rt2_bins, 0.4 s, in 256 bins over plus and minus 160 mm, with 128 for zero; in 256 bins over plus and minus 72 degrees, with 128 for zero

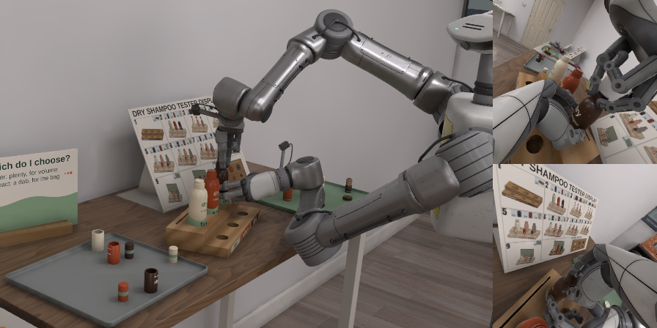R 675 -112 999, 0 0 -100, 19 -98 0, 14, tips 16 35 133, 27 70 136, 7 61 133, -11 45 61. L 670 -110 927, 91 -18 -37, -19 -98 0, 36, tips 14 -25 133, 26 -78 136, 7 -77 135, -11 -47 60. Base. Camera 213 1503 1497, 23 -93 -28, -96 -26 7

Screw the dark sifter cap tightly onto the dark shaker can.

0 128 128 128 128 128 128 255 128 123 131 129 130 129 128 130 129 128 128 128 128 128 128 128 128 128 203 127 134 131 128 125 130 128 125 130 128 128 128 128 128 128
